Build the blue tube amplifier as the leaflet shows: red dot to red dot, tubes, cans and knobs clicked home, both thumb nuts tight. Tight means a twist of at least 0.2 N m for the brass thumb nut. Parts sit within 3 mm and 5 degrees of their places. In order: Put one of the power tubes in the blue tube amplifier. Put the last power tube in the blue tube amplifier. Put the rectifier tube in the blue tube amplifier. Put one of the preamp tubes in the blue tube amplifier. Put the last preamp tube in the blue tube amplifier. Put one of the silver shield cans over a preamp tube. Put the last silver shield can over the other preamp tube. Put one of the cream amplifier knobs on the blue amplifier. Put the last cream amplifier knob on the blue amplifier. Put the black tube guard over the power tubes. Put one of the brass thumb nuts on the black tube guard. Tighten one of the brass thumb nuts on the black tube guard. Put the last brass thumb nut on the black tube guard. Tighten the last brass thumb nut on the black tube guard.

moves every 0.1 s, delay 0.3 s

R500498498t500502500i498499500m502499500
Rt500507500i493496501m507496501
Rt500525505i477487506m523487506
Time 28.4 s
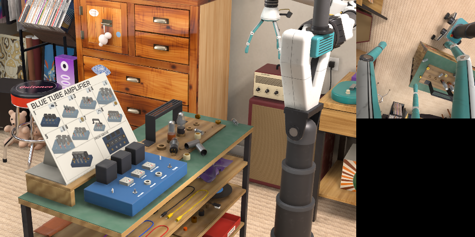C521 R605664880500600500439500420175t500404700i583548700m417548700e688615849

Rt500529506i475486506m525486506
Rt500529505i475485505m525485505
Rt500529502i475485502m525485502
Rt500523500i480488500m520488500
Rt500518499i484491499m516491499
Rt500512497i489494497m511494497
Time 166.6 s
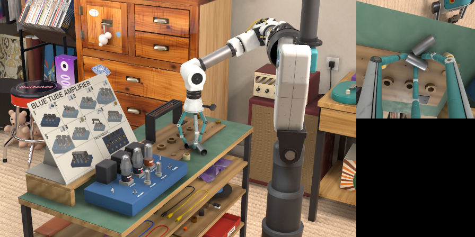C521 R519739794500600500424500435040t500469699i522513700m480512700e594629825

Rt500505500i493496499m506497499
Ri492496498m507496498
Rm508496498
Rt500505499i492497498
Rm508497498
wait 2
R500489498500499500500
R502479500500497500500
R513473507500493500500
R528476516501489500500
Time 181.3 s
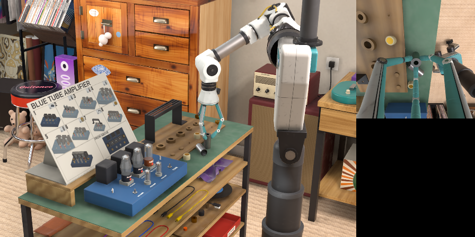C521 R534731797500600500549500413022t500484698i515510699m484510699e605613825

R481469463499504500500
R471472446499505500500
R466475436499506499500
R464477432499506499500
R463477430500507500500e441549493
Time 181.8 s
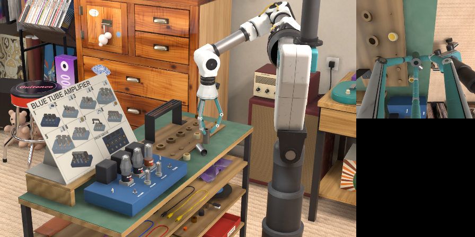C521 R530722790500600500547500412022t500484698i515510699m484510699e603616825

R463478430500507500500
R462477430500507500500t500518494m526484488
R463478430499506500500
R463478430499506500500
R463478429499506500500
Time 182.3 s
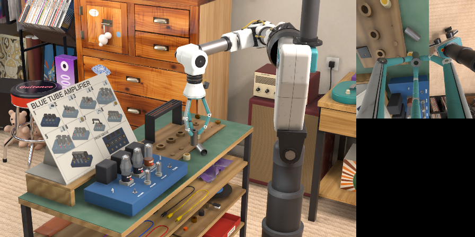C521 R516713764500600499539499408022t500484698i515510699m484510699e578636822

R463478429500506500500
R463478429500506500500e428512456
R463478430499506501500e431496456
R464477430499506501500e433482455
R464477430499507501500e437477453
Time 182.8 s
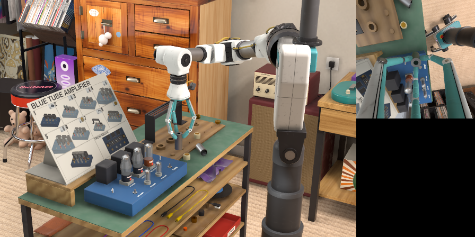C521 R502706739501600498532497405022t500484699i515509699m485510699e554648810

R464478430499507500500e441473450
R464480431499507500500e447477447
R466486436499506500500
R472494445499506501500
R481506462
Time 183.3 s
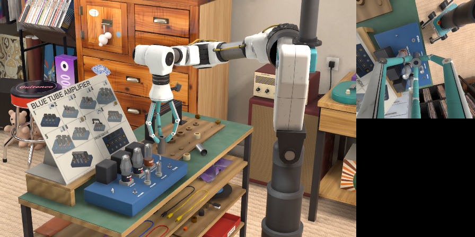C521 R486697708501600497522497403022t500484699i515509699m485510699e521641786

R491515479
R497515492
hold
R501503499
hold
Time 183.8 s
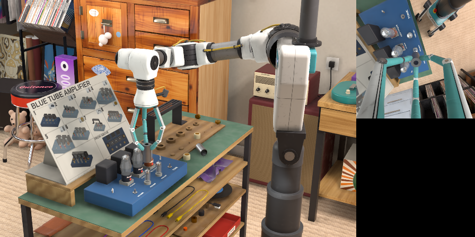C521 R476697691500600496516496401022t500484699i515509699m485510699e513641773

hold
hold
R503501499502501500500
R504504500503501500500
R504512500
R503520499
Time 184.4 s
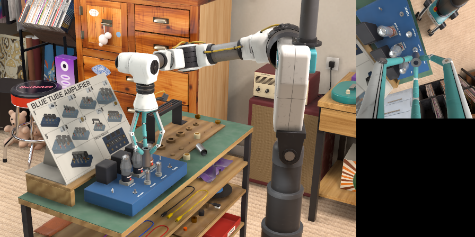C521 R476699691500600496516496401022t500484699i515509699m485510699e513641773

R502527499
R501529499
R501528499
R501526499i473484488
R501520499
